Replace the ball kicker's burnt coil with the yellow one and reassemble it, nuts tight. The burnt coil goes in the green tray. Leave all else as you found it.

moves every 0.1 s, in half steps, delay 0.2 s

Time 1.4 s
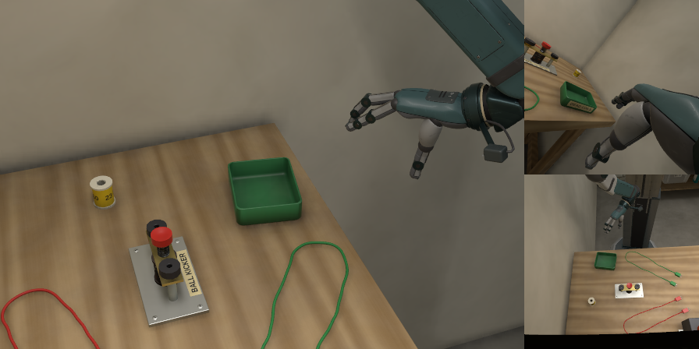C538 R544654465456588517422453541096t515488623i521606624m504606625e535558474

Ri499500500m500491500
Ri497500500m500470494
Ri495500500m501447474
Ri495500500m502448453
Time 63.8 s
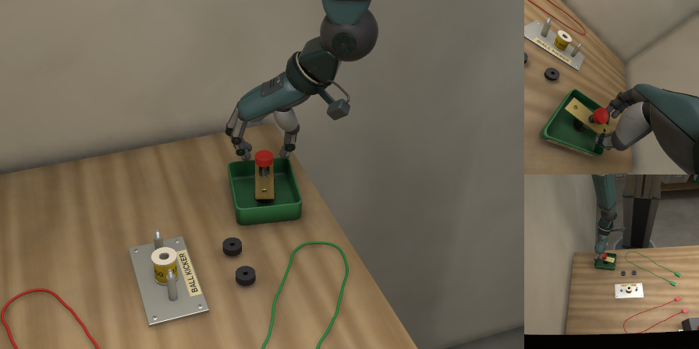C538 R500659469502599514400500510043t516518624i524575625m506575625e531519462

hold
hold
hold
hold
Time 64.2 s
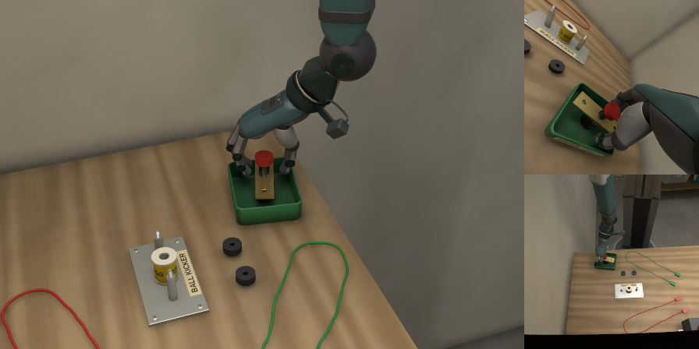C538 R500665469502599514400500510043t516518624i524575625m506575625e530525462

Rt499506500i500496500m500495500
hold
Rt500506500i500496500m500495500
Rt500505500i500496500m500495500
Rt500505500i500496500m500495500
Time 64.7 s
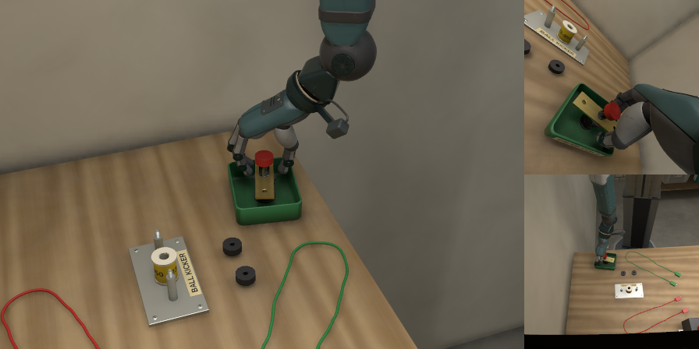C538 R500665469502599514400500510036t515521625i524572625m506572625e530524462

Rt500504500i500496500m500495500
Rt500505500i500496500m500498500
Rt500499500i500496501m500500499
Ri500498500
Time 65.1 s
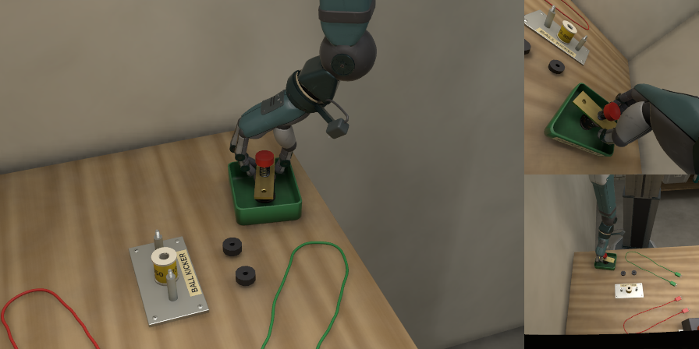C538 R500665469502599514400500510026t515526625i524568625m506567626e530524462

Rt500507498i499498499m500495499
Rt501516496i499496498m500493498
Rt502520495i499494498m500491498
Ri499493498
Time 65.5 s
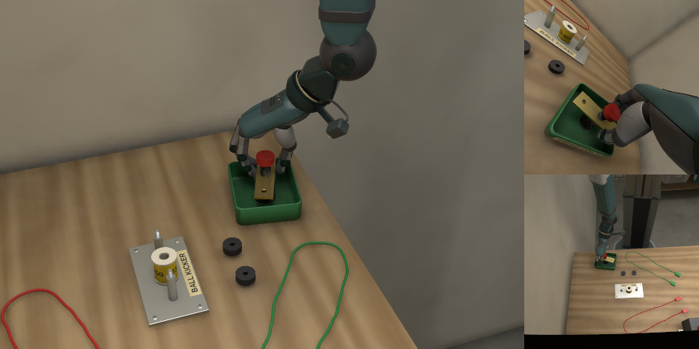C538 R500665469502599514400500510026t515525625i524566626m506567625e530524462

Rm499491497
hold
Rt501517495i499492498
hold
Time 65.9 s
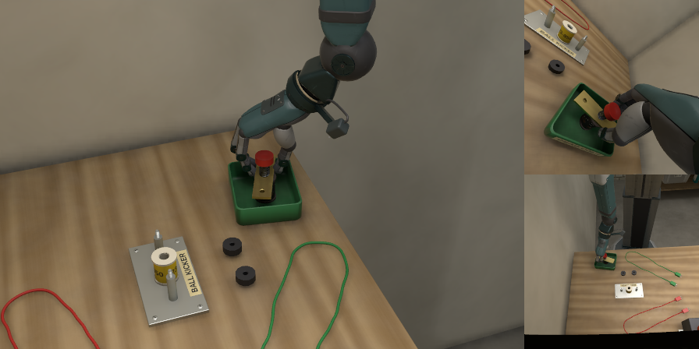C538 R500665469501599514400500510023t515528624i524566625m506566625e530524462

hold
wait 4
R500490500
R500478500
R500462500
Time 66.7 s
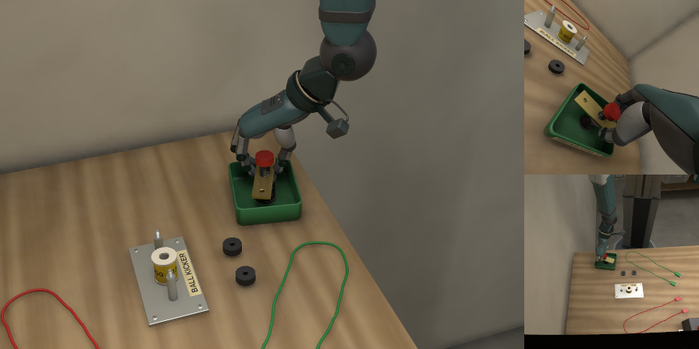C538 R500665469501599514400500510023t515528624i524566625m506566625e530524462

R499452497
R491446489500496500500
R481448475500492500500
R464464453500486500500
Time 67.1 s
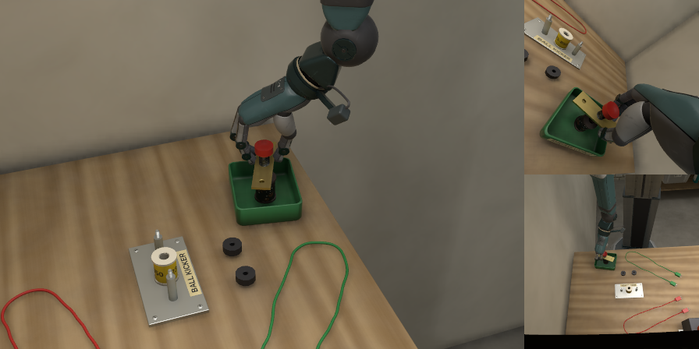C538 R500658469501599514400500510023t515528624i524566625m506566625e531518462

R451484437500482500500
R444494430500480500500
R445496428500480500500
R446496426500480500500
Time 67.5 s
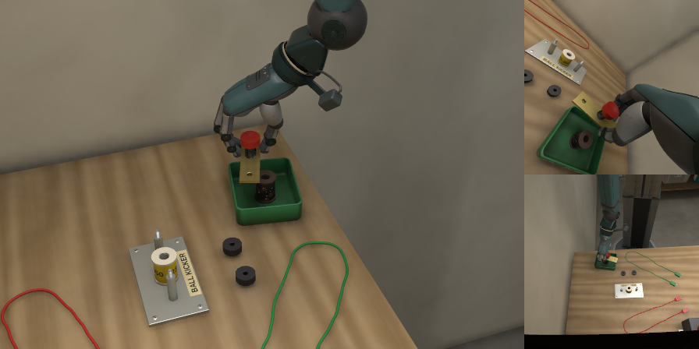C538 R492651459500599515400500499023t515528624i524566625m506566625e531511452

R446498426500482500500
R446498426500482500500
R446500426500484500500
R447502429499486502500
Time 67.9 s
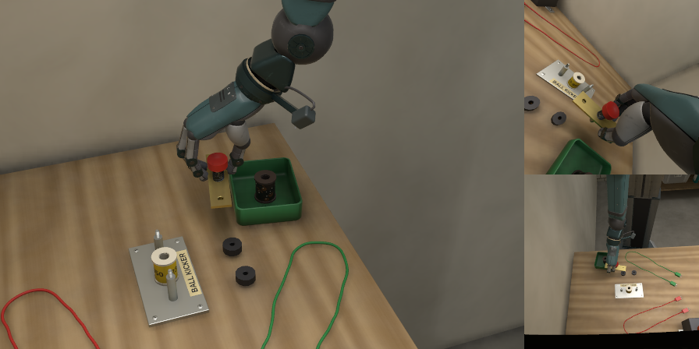C538 R481651447498599516401500487023t515528624i524566625m506566625e530512444

R450502432499486502500t500516495
R455504438500488500500
R463508448500490500500
R477516467
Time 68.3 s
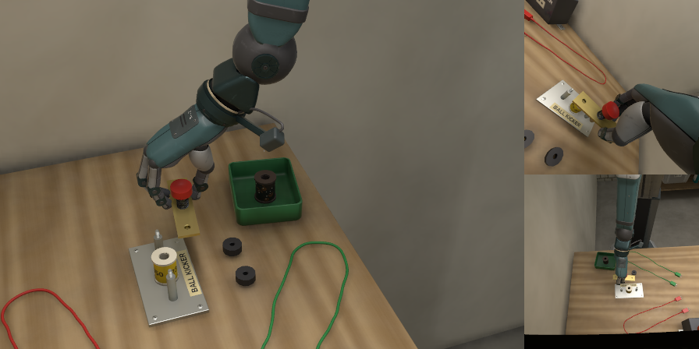C538 R469651431496599516403500475023t515528624i524566625m506566625e528516434

R490524483499498502500
R496518495
R499506497
hold
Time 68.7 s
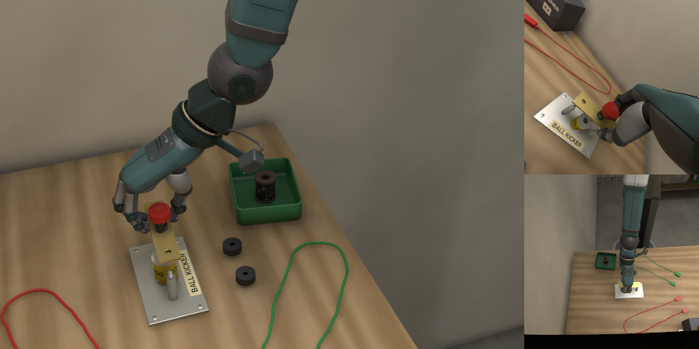C538 R464654425496599515404500472023t515528624i524566625m506566625e527521432

hold
hold
R501502498502498501500m500490496
R502504497502496501500
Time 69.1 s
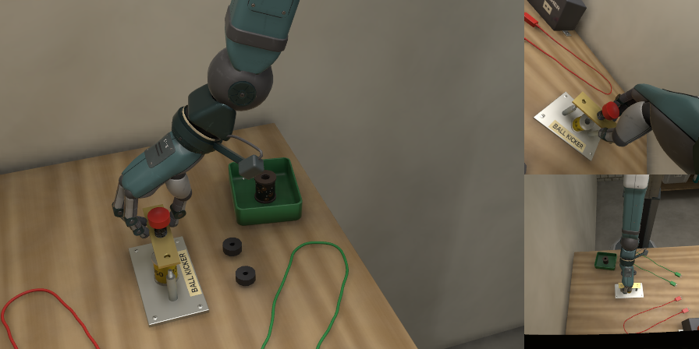C538 R464655425496599515404500472023t515528624i524566625m506566625e527522432

R502508497
R501514498
R500518500
R500518500
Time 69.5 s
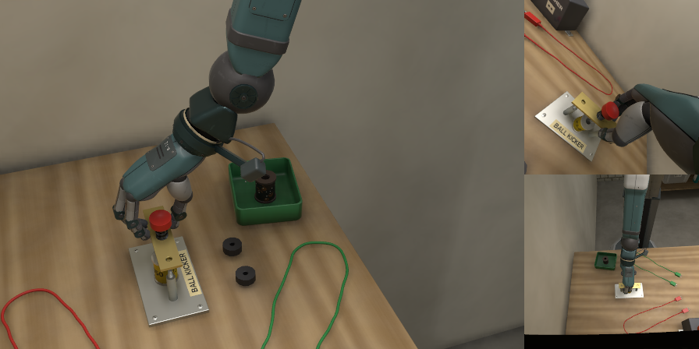C538 R464656425495599516405500470023t515528624i524565625m506566625e527522431

R499518502
R502518501
R502518501
R500516500
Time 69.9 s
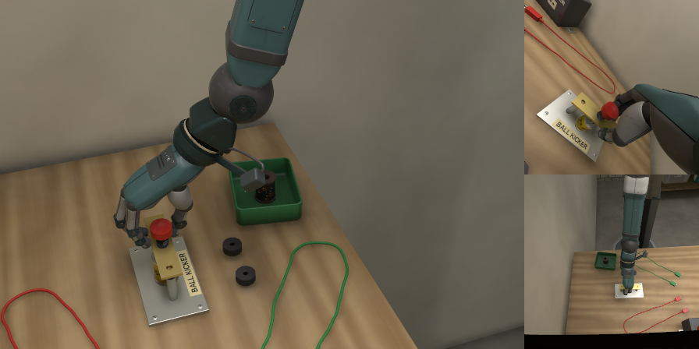C538 R464660425495599516405500470023t515528624i524565625m506566625e527526431

R500516500
R500512500
R500506500
hold
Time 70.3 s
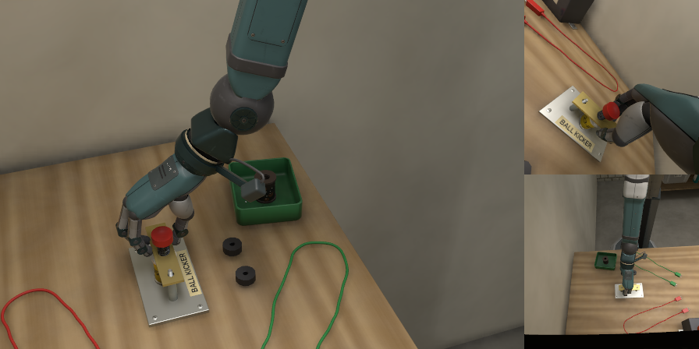C538 R464664425495599516405500470023t515528624i524565625m506566625e526530431

hold
R500500500500500500500t501513497i499495499m500493498
Rt500504499i500498499m500498499
Rt500499500i500501500m500501500
Rt500497500i500503500m500503500
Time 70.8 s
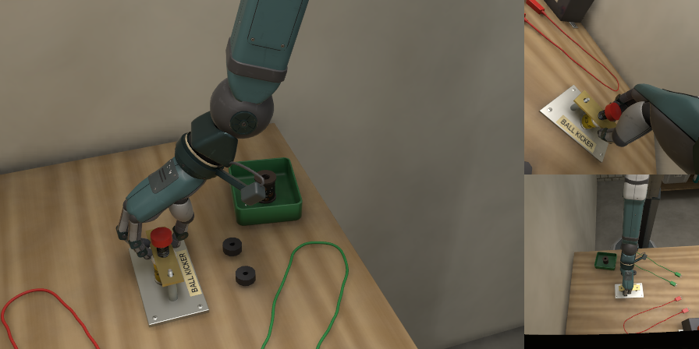C538 R464665425495599516405500470023t515528624i524566625m507566625e526531431

Rt500495500i500505500m500505500
Rt500490500i500510500m500510500
Rt500492500i500507500m500507500
Rt500496500
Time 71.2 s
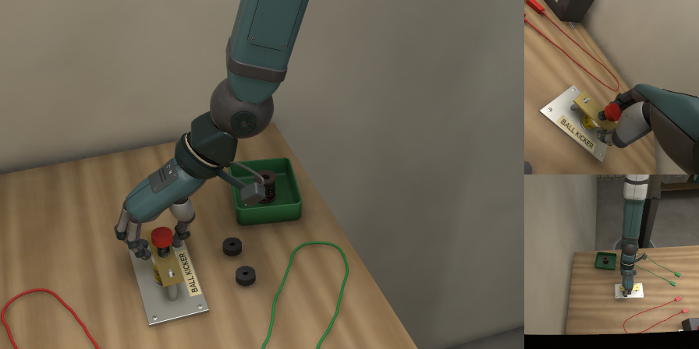C538 R464665425495599516405500470031t515524624i524569625m507570625e526531431

hold
hold
R500496500
R500478500
R503454499
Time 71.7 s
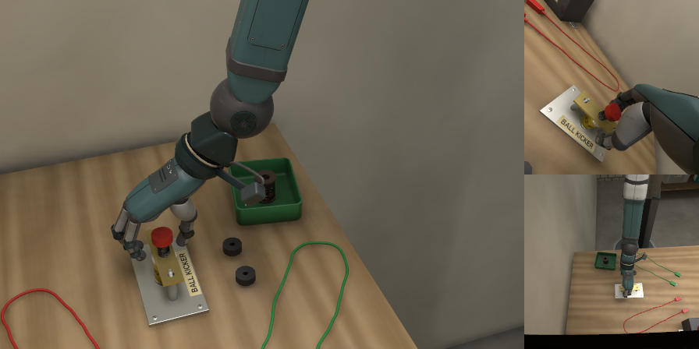C538 R464665425495599516405500470043t515518625i524575625m507576625e526531431

R512436501497504498500
R525432503494510498500
R543454505487518498500
R559482506483524496500
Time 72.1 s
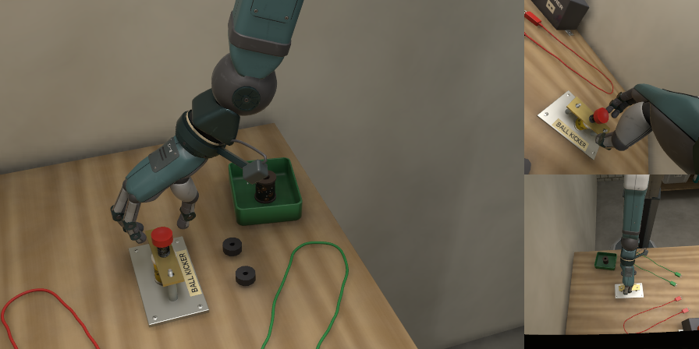C538 R466655425496599515404500472043t515518625i524575625m507576625e527523431

R566498507482526495500
R561502506483524496500
R538500504489516498500
hold
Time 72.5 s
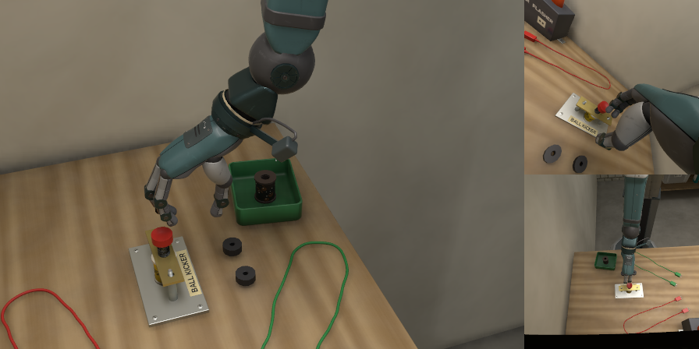C538 R480651425499600502400499490043t515518625i524575625m507576625e530513433

hold
hold
hold
Ri500501500
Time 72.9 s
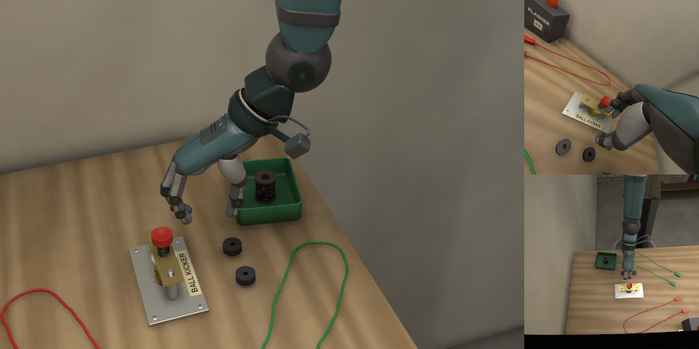C538 R481651426500600500400500493043t515518625i524575625m507576625e530512433

Rt500497500i499505501m499496498
Rt500488501i497515502m498480487
Rt500477500i495524500m499472471
Rt501474498i493524497m500474456
Rt501480498i494516497m501488465
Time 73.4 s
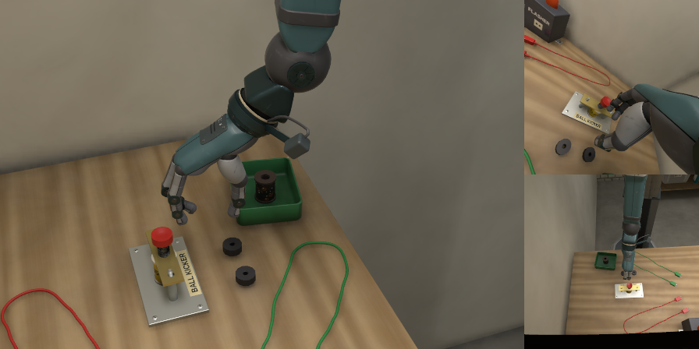C538 R481651426500600500400500493051t515507625i522590627m505557612e530512433

Rm501495482
Rt500496499m500498493
Rm500499496
Rm500500496
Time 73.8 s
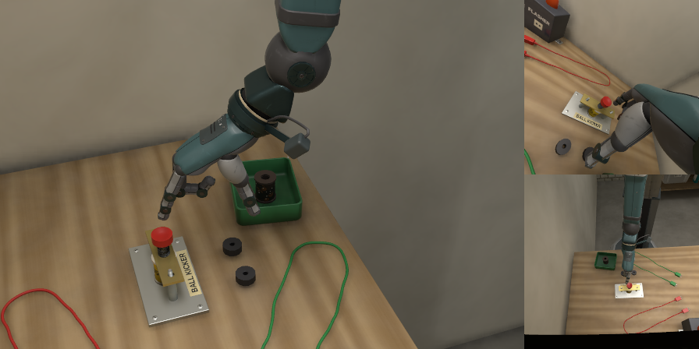C538 R481651426500600500400500493072t516488623i516606624m506544579e530512433

hold
hold
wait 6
R516518494t500506501i500494501
R530536489500498500500t500517502i500482502
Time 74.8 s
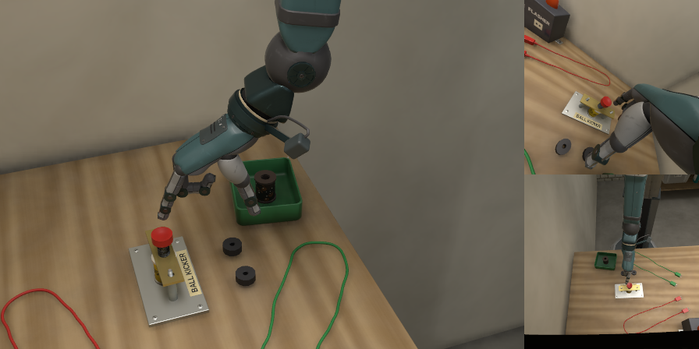C538 R481651426500600500400500493072t515488623i516606624m506543574e530512433

R539548486500496500500
R537548485500496500500t500513500i500486500
R536546486500496500500t500510500i500489500
R530538489500496500500t500512500i500488500
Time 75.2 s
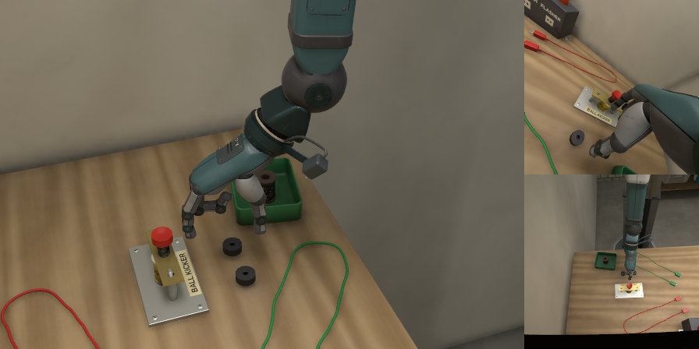C538 R487658423500600500400500491049t515503625i516589626m506543574e528517431

R519522494t500513500i500489500
Rt500503500i500498500
R501500498t500506499i500495499m500500497
Rt500502500i500498500m500501500
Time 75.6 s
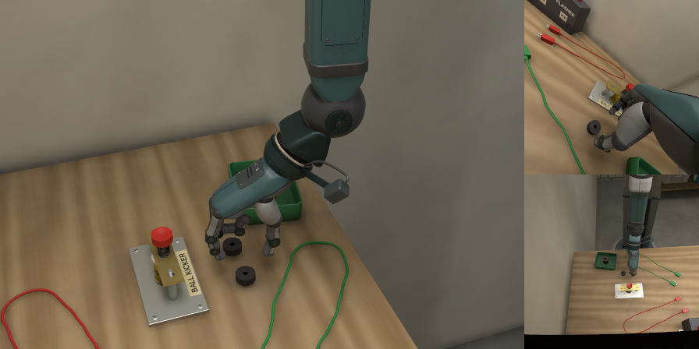C538 R492665421500600500401500489029t515516625i516576625m506543574e527524429

Rt500503500m500500501
Ri500499500
R500502500i499500500
R501518496500498500500t500504499i500496499m500500499
R504538491t500501500i499500500m500501500
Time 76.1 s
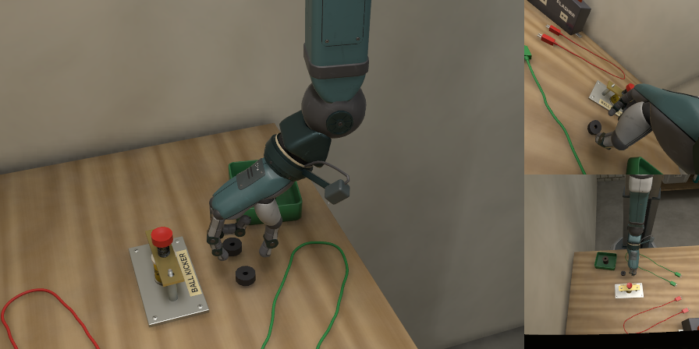C538 R492665421500600500401500489025t515519625i516574625m506543574e527524429

R503546492m500501500
R501540496m500500501
R501524498
hold
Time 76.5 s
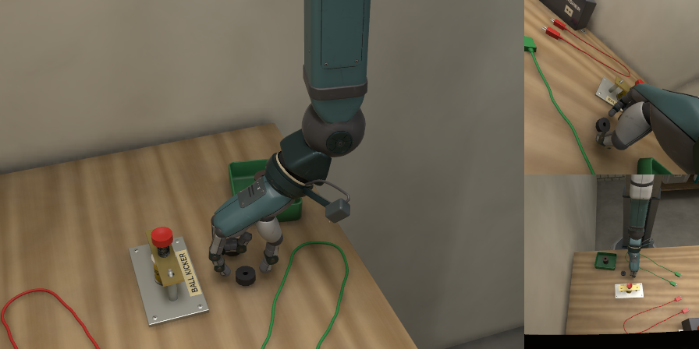C538 R493672420500600500401500488024t515520624i515574625m506544574e526530428

R500502500
hold
Rt500506500i500495500
hold
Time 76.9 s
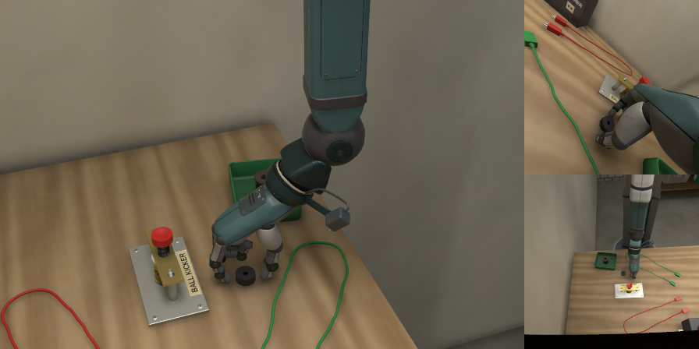C538 R493674420500600500401500488024t515519625i515574625m506543575e526534428

hold
Rt500505500i500495500
Rt500504500i500495500
Rt500504500i500495500
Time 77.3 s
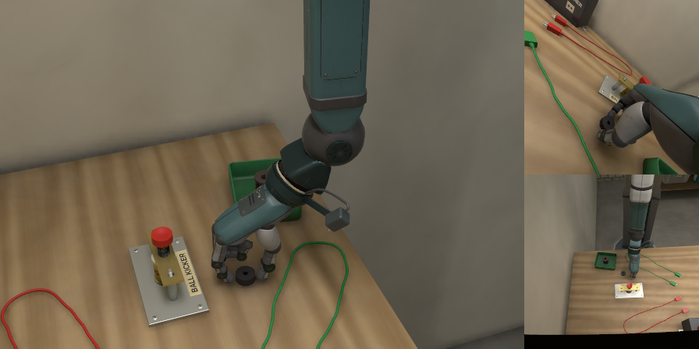C538 R493674420500600500401500488016t515525625i515570625m506543575e526534428

Rt499500500i500499500
Rt500504499i501496499m500500499
R500496500t500507498i501494498m500500497
R500478500t501507498
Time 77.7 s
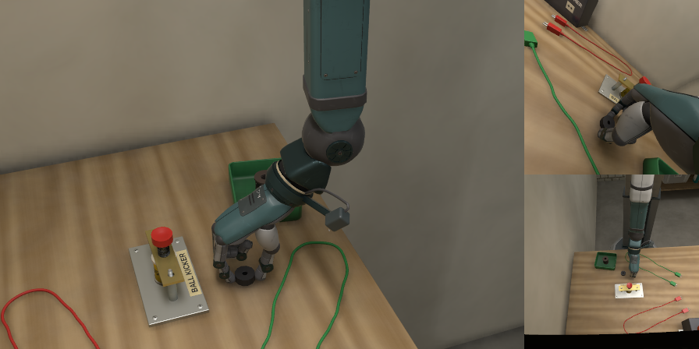C538 R493674420500600500401500488013t515527625i515567626m506543575e526534428

R498458499t501507498i501493498m500500497
R486438493500498500500m500500497
R469430486m500500497
R444434476500496500500i500494499m500500497
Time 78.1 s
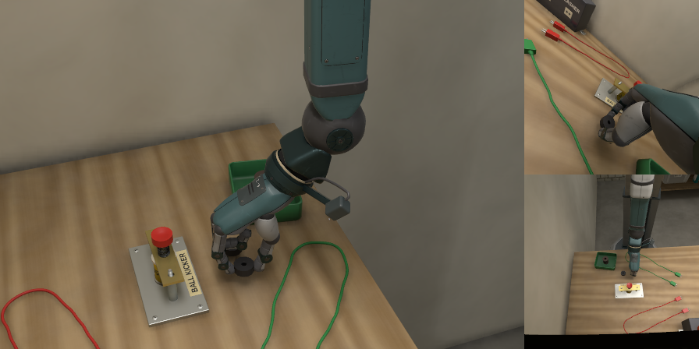C538 R493668420500600500401500488012t515528624i516566625m506544571e526529428

R426446471500496500500
R418466468500496500500m500500497
R423488471500496500500
R444508479
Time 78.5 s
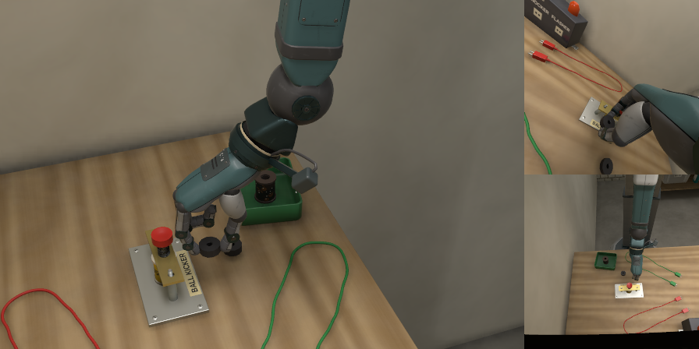C538 R480656415500600500401500485012t515528624i515566625m506544568e529518426

R465516488m500501498
R486512495
hold
hold
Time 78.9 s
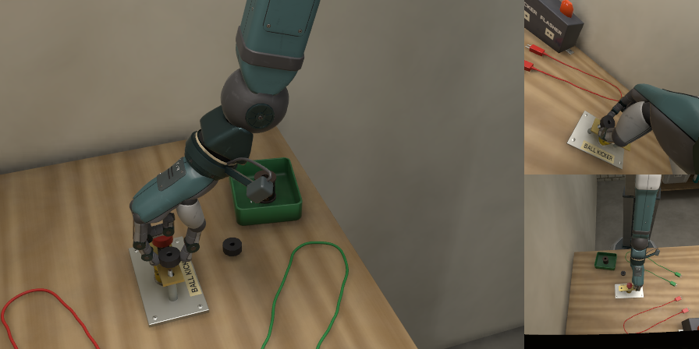C538 R469657411500600500401500484012t515528624i515566625m506544565e528522425

R500500500
hold
R500502500
R503504499
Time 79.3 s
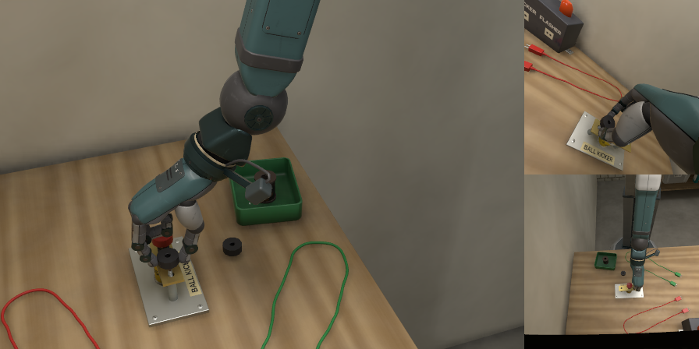C538 R469657411500600500401500484012t515528624i515566625m506545565e528522425

R503508499
R503512499
R500514500
R500512500
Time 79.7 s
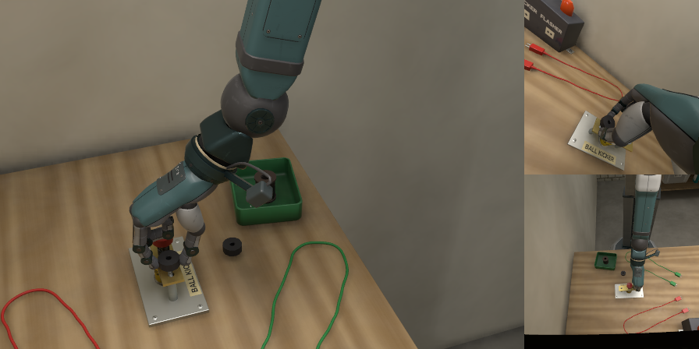C538 R470659411500600500401500484012t515528624i515566625m506545565e528523424

R500510500
hold
hold
hold
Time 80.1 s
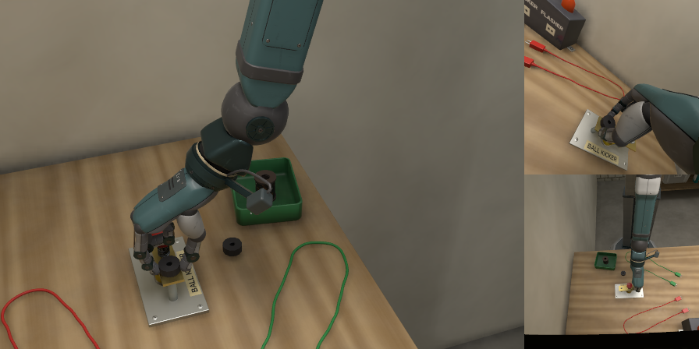C538 R469661411500600500401500484012t515529624i515567625m506545565e527526424

Rt500503499i500496499
Rt500499500i500499500
Rt500498500i500502500
Rt500497500i500503500
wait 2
R498498511500502500500m500500502
R492496526500504500500t500499500m500499505
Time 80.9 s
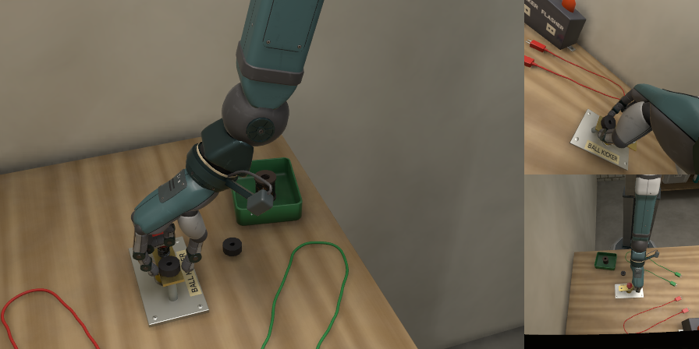C538 R470661411500600500401500484016t515526624i515570625m506545565e527526424

R482496529500506500500m500500506
R467498516m500501504
R471500482500498500500m500501503
R491500443500490500500m500500502
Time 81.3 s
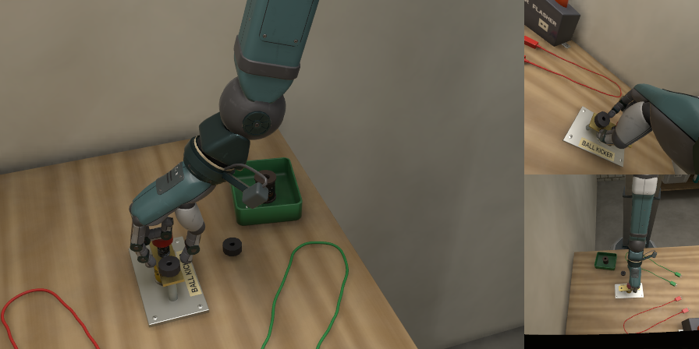C538 R467661415500600500401500487017t515525624i515570625m506544569e527526427

R526498438500488500500m500500502
R560500466500492500500t513507501m500500502
R556500514500502500500t512510500m500500502
R526500561500512500500t503503500
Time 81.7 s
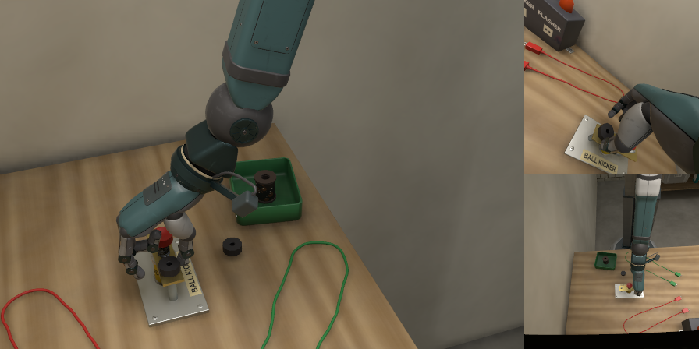C538 R467661408500600500402500481026t507516624i515570625m506544572e528527423

R479500566500514500500t499500500i500499500m500499501
R445502537i499490499m500499501
R441500486500498500500i500491499
R474500439500490500500i500498499
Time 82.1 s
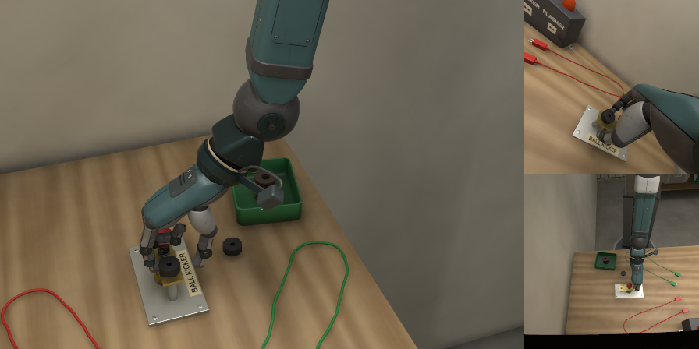C538 R472661414500600500401500486020t517525624i515576626m506544573e527524426

R520500436500488500500
R557498467499492502500t510508500i500501500
R558500518499502502500t508510500
R527500563500512500500t502503500
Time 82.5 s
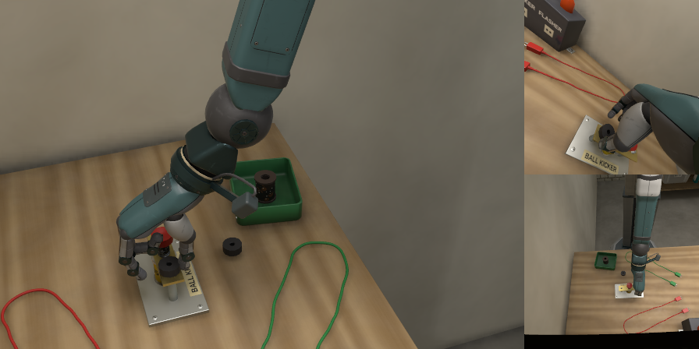C538 R467661407501600500402501481025t510516625i515569625m506543574e528527423

R480500564500512500500
R444504539t499499500i499489499
R440500488500500500500t499499500i500490499
R474500439500490500500i500498500
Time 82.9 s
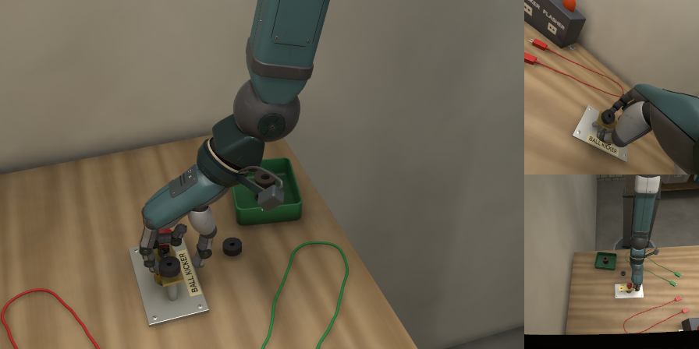C538 R472661414500600500401500485020t516525625i515576626m506543574e527524426

R521498434500488500500
R557500467499492502500t511508500
R557500515500502500500t509511499i500501500
R527500563500512500500t502503500
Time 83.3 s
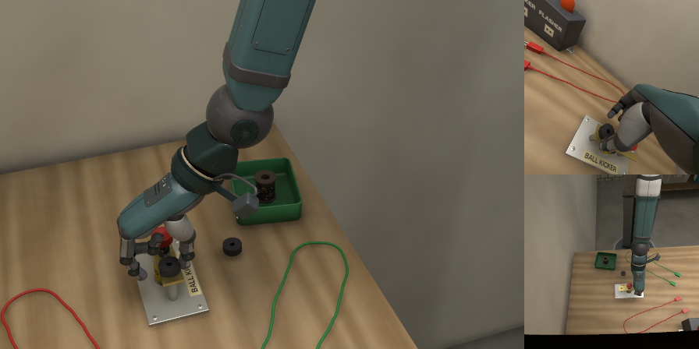C538 R467661407500600500402500481025t509516625i515569625m506543574e528527423

R479500566500514500500
R444504539t498499500i498490499
R442500489500498500500i499491499
R473498440500490500500t499499500i500498500
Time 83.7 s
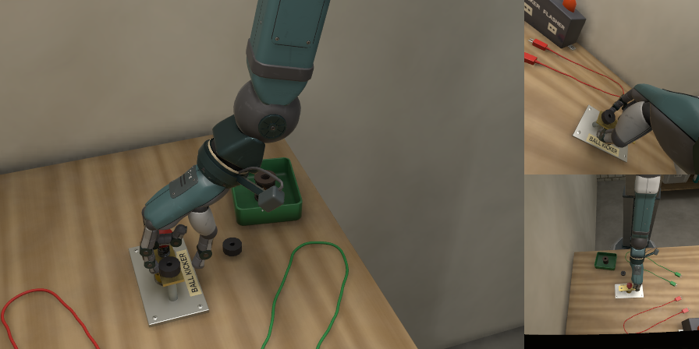C538 R470661415500600500401500486018t516525625i515573626m506543574e527526427

R518498435500488500500
R558500465499492502500t511508500i500501500
R557500515499502502500t509511499
R526500564500512500500t502503500
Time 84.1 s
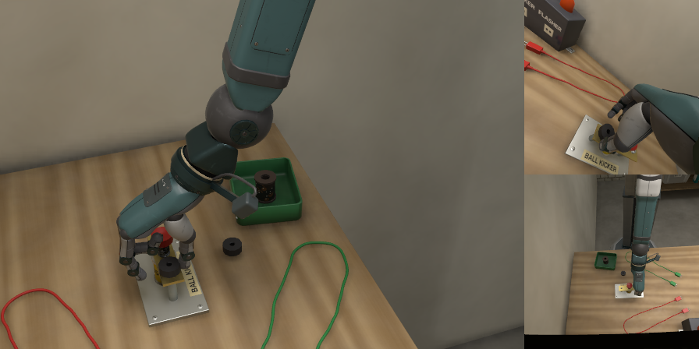C538 R467661407501600500402501481026t509516625i515569626m506543574e528527423

R479500566500514500500
R444502539i499490498
R441500486500498500500t499499500i500491499
R474500439501488498500i500498500
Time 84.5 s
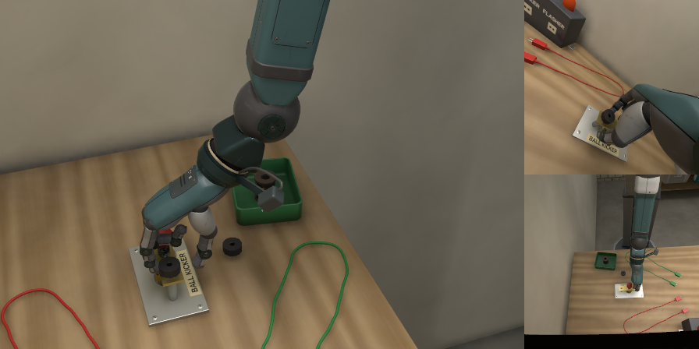C538 R472661414500600500401500486020t516525624i515576626m506543574e527525426

R520500436500488500500
R557500467499492502500t511509500i500501500
R559500516499502502500t509511499
R526498564500512500500t502503500
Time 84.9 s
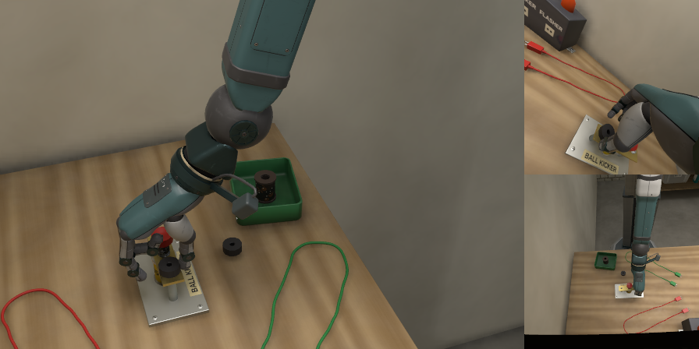C538 R468661406500600500402500481022t512519625i515569625m506543574e528526422

R479500566500514500500
R444504539t498499500i498490499
R443500487500500500500i499491499
R474500439500490500500i500498500
